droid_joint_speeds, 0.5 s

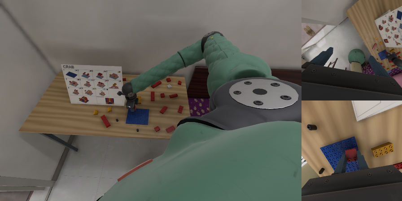R joints 65 55 -105 116 59 -66 27, 574 -255 770, 0 0 -100, 67 -74 0, 30. L joints 109 57 -95 107 103 -98 50, 733 324 1315, 0 0 -100, 0 -100 0, 110. Torso joints 803. Head -39 54. Camera 120 -45 1551, 44 -37 -82, -63 -78 1

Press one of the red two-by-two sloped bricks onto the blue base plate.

[-0.03, -0.08, -0.01, 0.04, -0.07, -0.03, 0.00, 0.99, 0.00, 0.00, 0.00, 0.00, 0.00, 0.00, 0.00, 0.00, 0.000, 0.00, 0.00]
